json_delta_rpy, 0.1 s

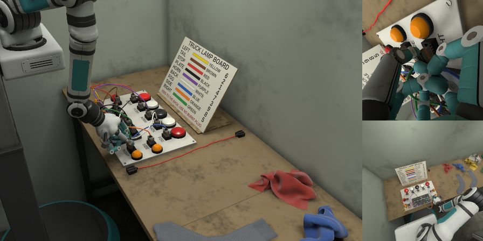R 317 -243 65, 63 -6 -77, -11 98 -17, 15, tips 0 -21 151, 25 -10 108, -4 -6 133, -7 17 145, 20 6 93. Base. Camera -78 -1348 894, 42 73 -54, 87 -49 1

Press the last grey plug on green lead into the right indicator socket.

{"arm": {"position": {"x": -0.8, "y": 0.1, "z": -0.7}, "rotation": {"roll": -0.4, "pitch": -2.9, "yaw": -1.9}, "grip": 0.00}}
